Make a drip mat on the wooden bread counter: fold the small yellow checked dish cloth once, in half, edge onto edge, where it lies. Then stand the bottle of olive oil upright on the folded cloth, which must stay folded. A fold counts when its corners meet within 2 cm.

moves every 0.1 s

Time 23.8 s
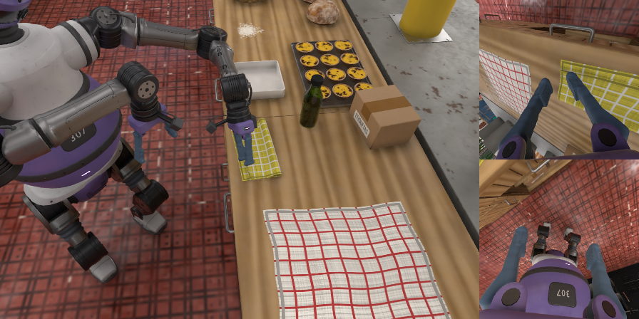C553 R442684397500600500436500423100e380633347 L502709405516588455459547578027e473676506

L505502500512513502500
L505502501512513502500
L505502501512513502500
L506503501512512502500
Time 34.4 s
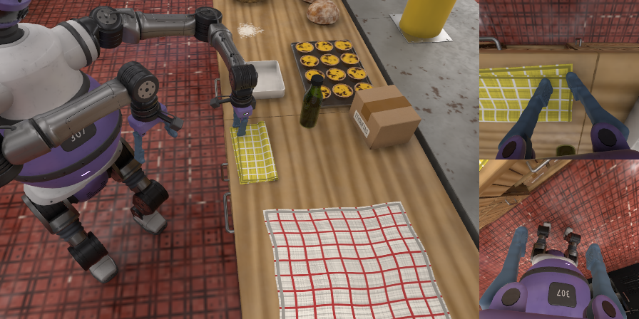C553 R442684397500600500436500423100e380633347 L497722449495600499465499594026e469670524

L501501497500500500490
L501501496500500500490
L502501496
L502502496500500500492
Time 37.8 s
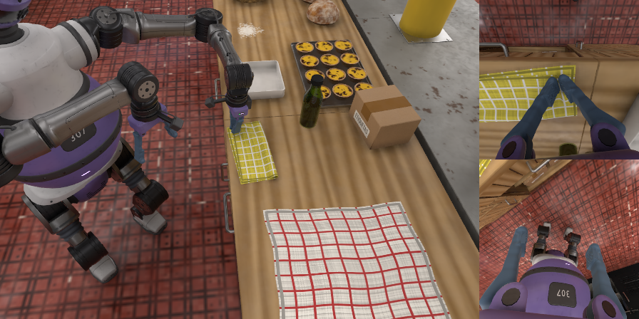C553 R442684397500600500436500423100e380633347 L493720447495600499465499594002e470670523

hold
hold
hold
hold
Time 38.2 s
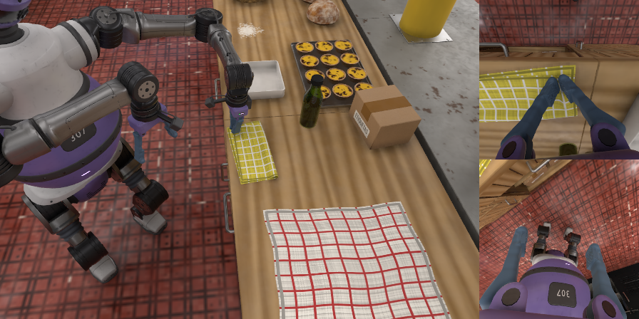C553 R442684397500600500436500423100e380633347 L493720447495600499465499594002e470670523

hold
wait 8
L498503499
L496506498
L496508498
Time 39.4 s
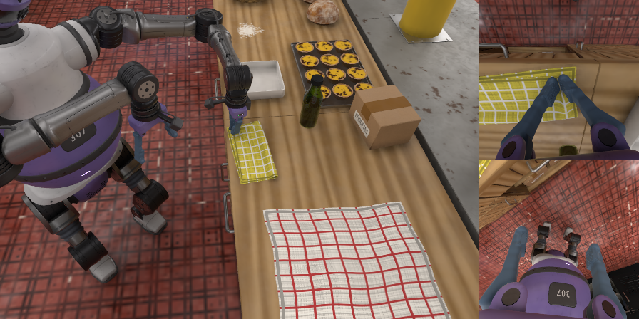C553 R442684397500600500436500423100e380633347 L492721446495600499465499594002e470670523

L498507499500500500512
L499504502
L499500505499500500518
L499499505
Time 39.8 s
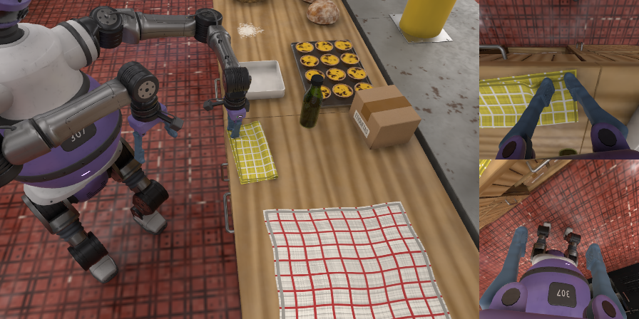C553 R442684397500600500436500423100e380633347 L492723447495600498465500594020e469671524

L499500503500500500506
L499499503
L499499503
hold
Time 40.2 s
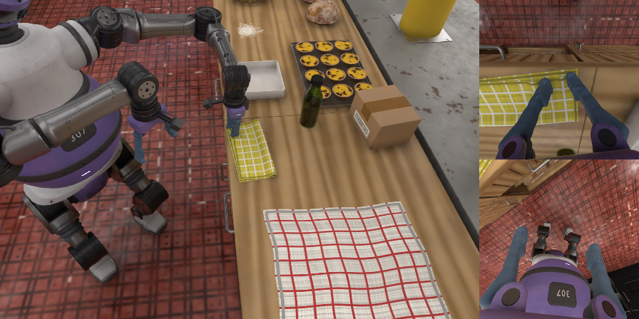C553 R442684397500600500436500423100e380633347 L491722448495600499465500594026e469670525

hold
hold
L500488500
L501476501500500500503e502490500
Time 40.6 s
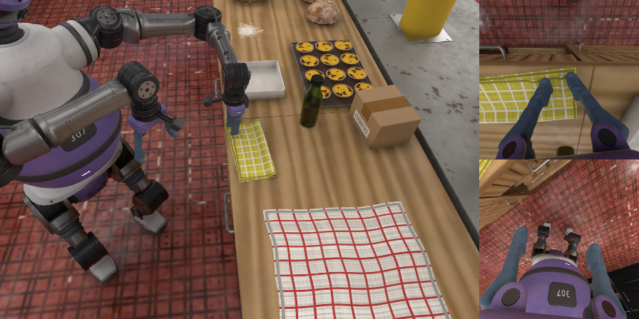C553 R442684397500600500436500423100e380633347 L491719448495600498465500594026e469670525

L504472503499499500503
L506474507498497501510
L509479512496492502500
L512484516493487504508
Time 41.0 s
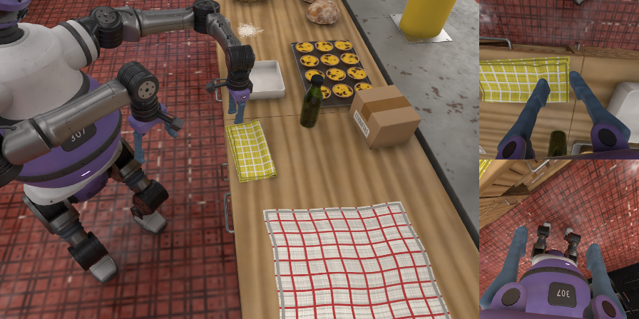C553 R442684397500600500436500423100e380633347 L494708452494600493457503590040e468665528

L515488519492484504500
L516489520492484504508
L516490521491484504500
L516490521491484504509
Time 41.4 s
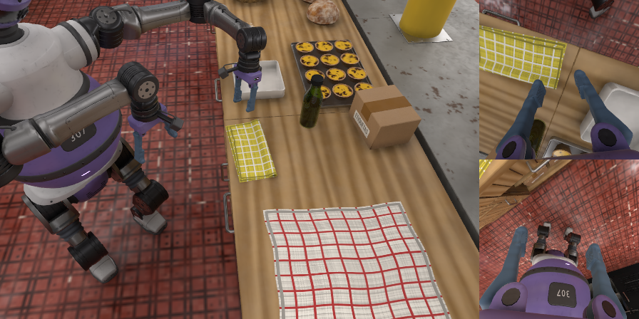C553 R442684397500600500436500423100e380633347 L501704461491597478436511576056e463661538

L516489521492484504500
L516489520492484504508
L517490520491485504500
L518490519491485504508
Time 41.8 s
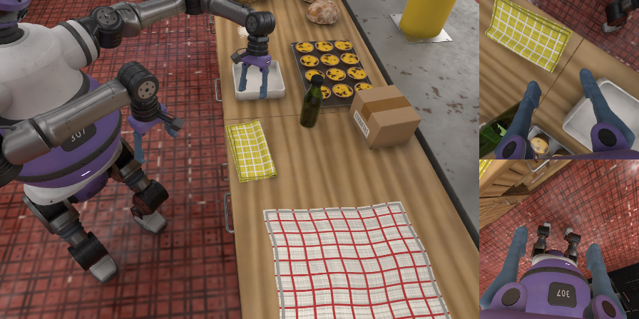C553 R442684397500600500436500423100e380633347 L509699470492593463419515557074e457658546

L520490517492484504500
L521492514492484504505
L522493512492484504500
L523494510492484504504
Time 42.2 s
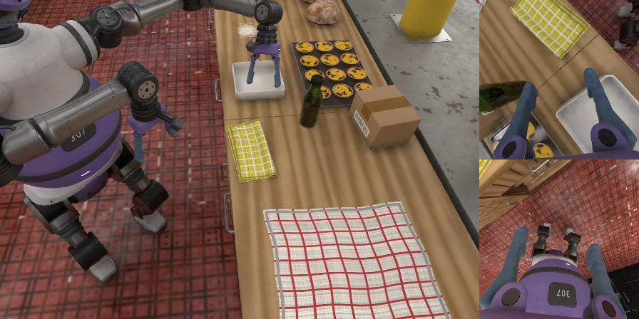C553 R442684397500600500436500423100e380633347 L518695476497587451407515533086e454656549

L524496507491484503500
L526497504491484503504
L528498502492485504500
L529498500492485504503
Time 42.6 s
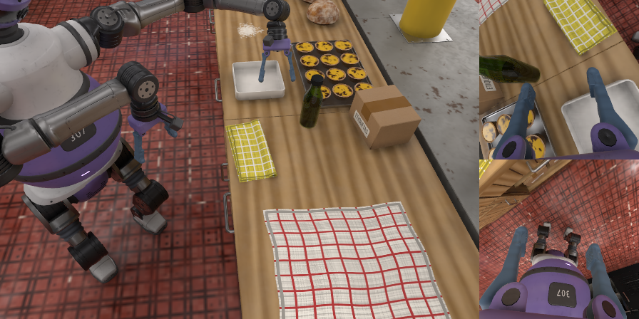C553 R442684397500600500436500423100e380633347 L530694478505580440401512508093e455657548

L530499499492484504500
L530499498491484503504
L530499498491484503500
L529499499492484504503
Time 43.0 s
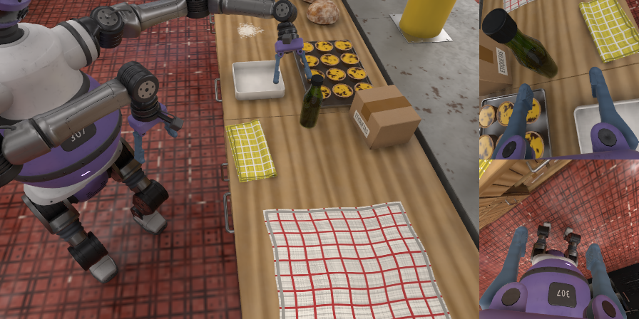C553 R442684397500600500436500423100e380633347 L541693477514573433401506486097e459660543

L527499499493485503500
L523499499494487502500
L513499500496493501500
L505500500
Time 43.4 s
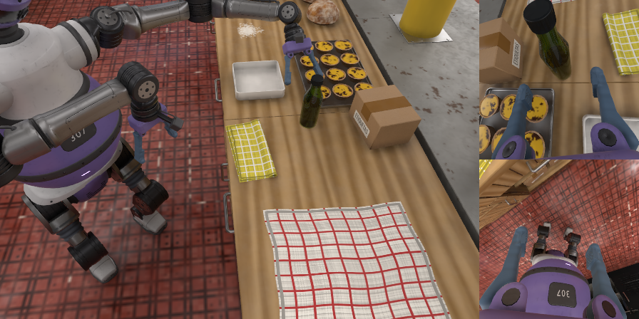C553 R442684397500600500436500423100e380633347 L551693477524567430405500469100e461662540

hold
hold
L503505490e503500495
L506510480500499501500e508502488
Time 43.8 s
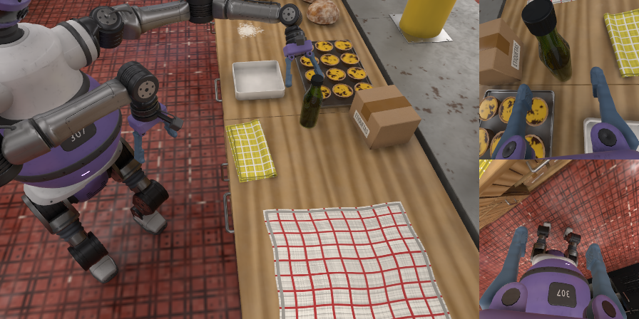C553 R442684397500600500436500423100e380633347 L552695474524567430405500468100e462662539

L508511475
L507511476
L507510477
L508509478
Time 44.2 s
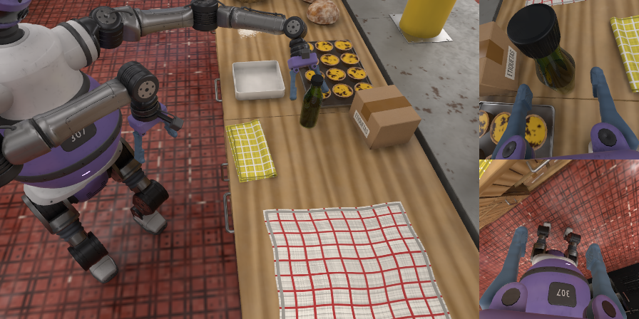C553 R442684397500600500436500423100e380633347 L555699464524567430405500468100e467665531

L508509478
L506509480
L503505488
hold
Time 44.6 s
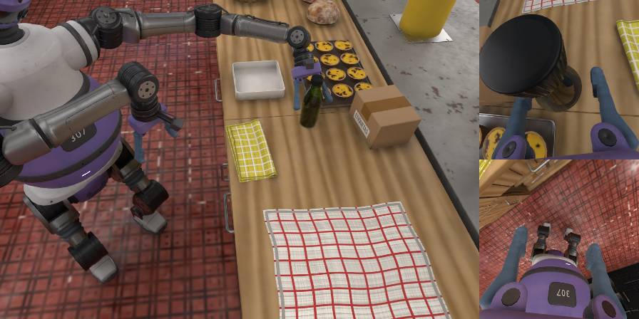C553 R442684397500600500436500423100e380633347 L557702457524567430405500468100e470667525

hold
L500500500500500500460
L501501500500500500460
L500500500500500500460
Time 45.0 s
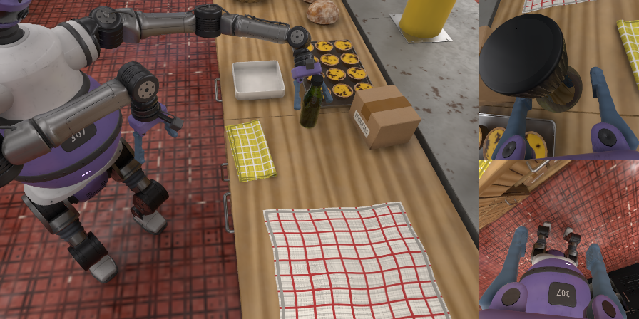C553 R442684397500600500436500423100e380633347 L558702457524567430405500468092e470667524

hold
L500500500500500500460
L501500500500500500460
L501500500500500500490
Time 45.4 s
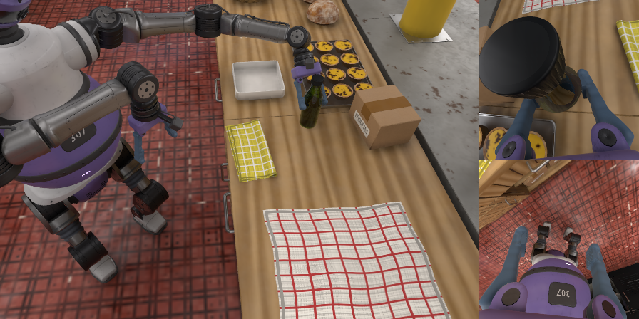C553 R442684397500600500436500423100e380633347 L557702457524567430405500468061e470667524

L500500500500500500490
L500500500500500500490
hold
hold
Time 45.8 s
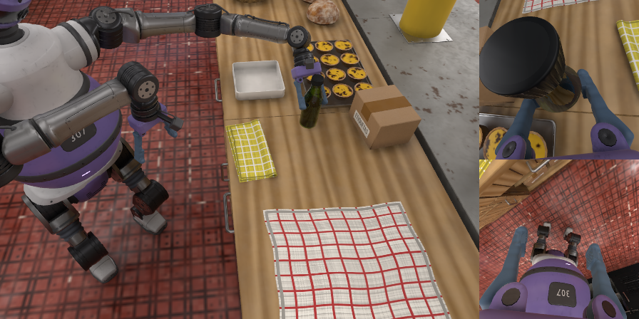C553 R442684397500600500436500423100e380633347 L557702457524567430405500468061e470667524

hold
hold
L500489500
L497477499500501500500
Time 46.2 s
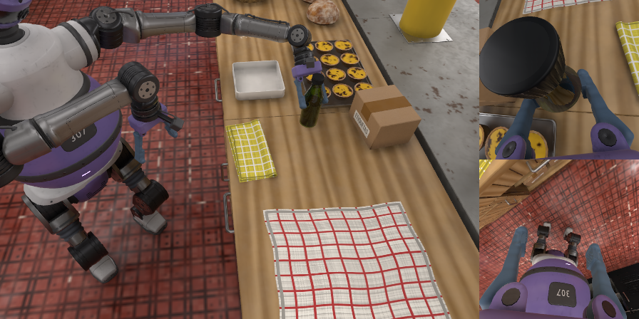C553 R443684397500600500436500423100e380633347 L558699457523567430405499468061e470667524

L487474492500503499500
L475479486500504499500
L466486480499506500500
L461491477499508500500
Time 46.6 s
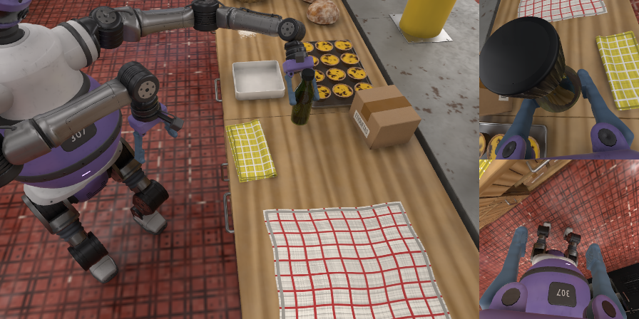C553 R442684397500600500436500423100e380633347 L548692451520567429404500473061e467664530

L459493475500509500500e494495512
L458494476500508501500e495494510
L458497476500508501500
L458501476500509500500
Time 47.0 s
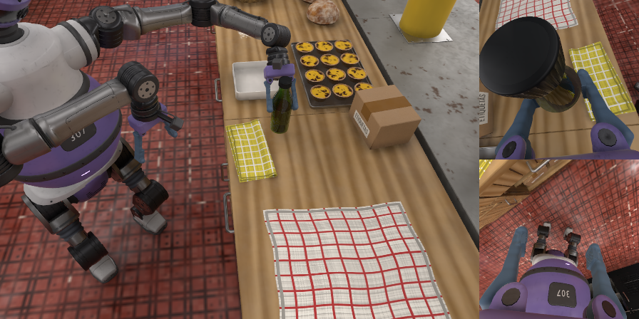C553 R442684397500600500436500423100e380633347 L530691440511567427401500485061e465663534

L459502475500509500500
L459504476500508500500
L461504477499507500500
L466505481500507500500
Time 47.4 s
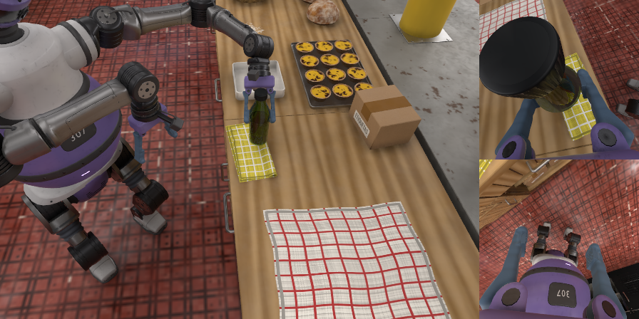C553 R442684397500600500436500423100e380633347 L510693428501567426400500499061e464664535

L477507487500505500500
L488510493
L495511498500501501500
L498511500
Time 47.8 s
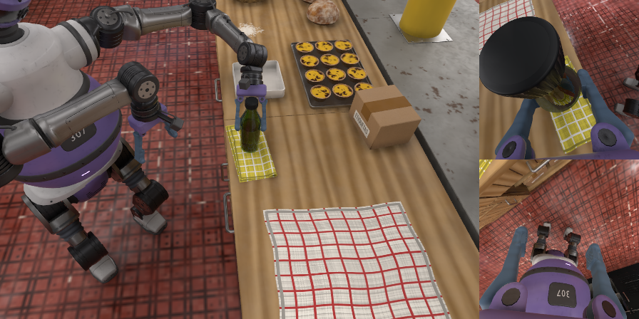C553 R442684397500600500436500423100e380633347 L505698426498567426400499502061e464665535

L500512500
L500511500
L500506501
hold
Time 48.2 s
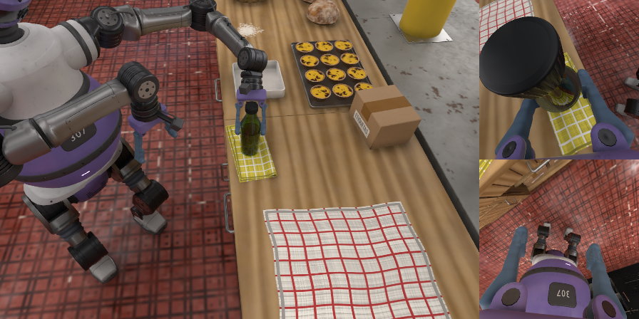C553 R442684397500600500436500423100e380633347 L505701426498567426400500502061e464666535

hold
hold
L499501500500500500539
hold
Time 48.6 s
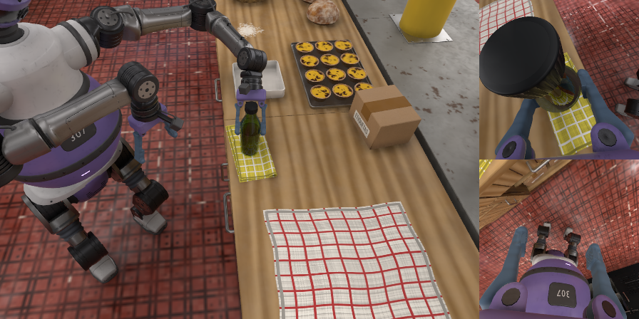C553 R442684397500600500436500423100e380633347 L505702426498567426400500502065e464666535

hold
hold
hold
hold
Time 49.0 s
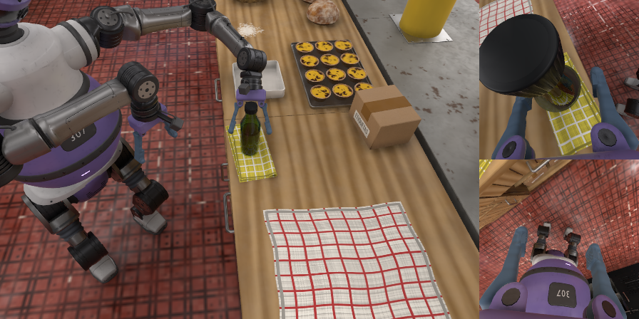C553 R442684397500600500436500423100e380633347 L505702426498567426400500502100e464666535

L501497506
L501492516
L501487526
L500483530
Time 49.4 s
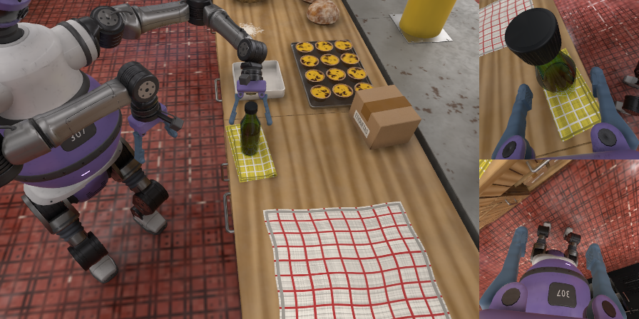C553 R442684397500600500436500423100e380633347 L505698434498567426400500502100e461663540

L500480531
L501477532
L502473533
L501468533
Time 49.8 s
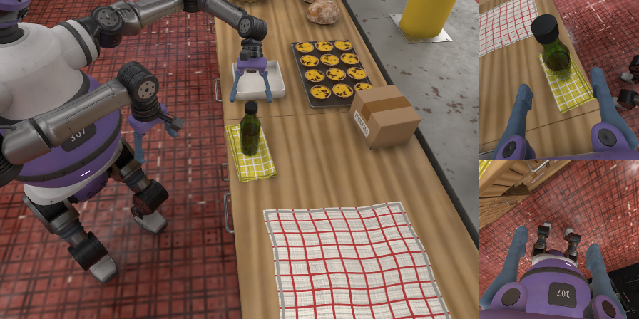C553 R442684397500600500436500423100e380633347 L506687448498567426400500502100e455656548

L501469531
L501473526
L500482518
hold
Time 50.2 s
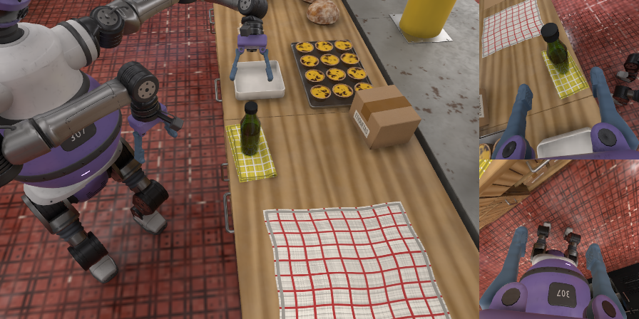C553 R442684397500600500436500423100e380633347 L506676458498567426400500502100e449651554

L500499501
hold
hold
hold
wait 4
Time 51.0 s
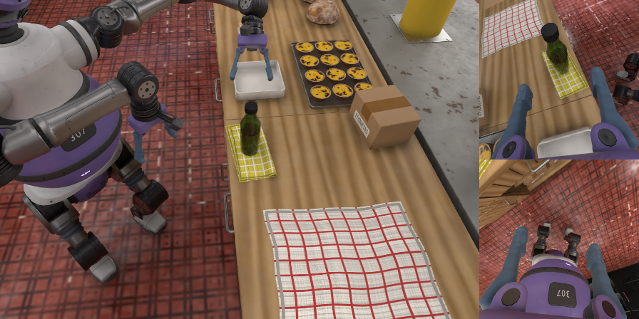C553 R442684397500600500436500423100e380633347 L506677458498567426400500502100e449651554

hold
hold
hold
hold
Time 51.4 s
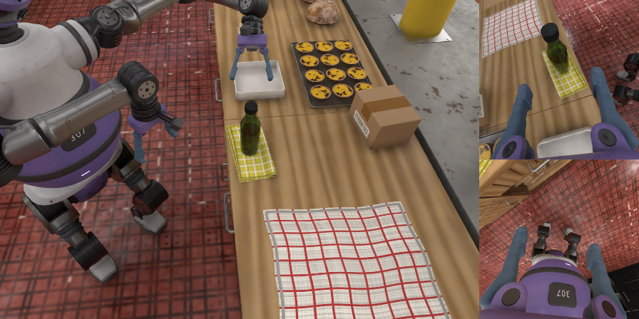C553 R442684397500600500436500423100e380633347 L506677458498567426400500502100e449651554

hold
hold
hold
hold
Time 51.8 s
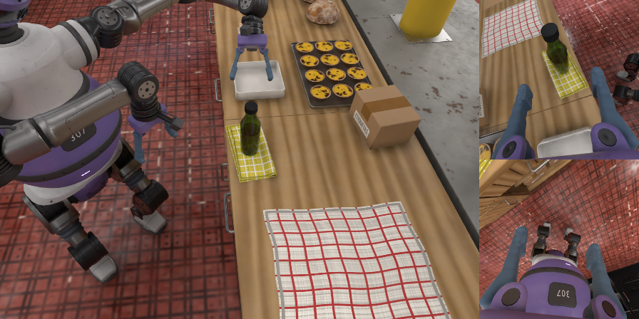C553 R442684397500600500436500423100e380633347 L506677458498567426400500502100e449651554

done
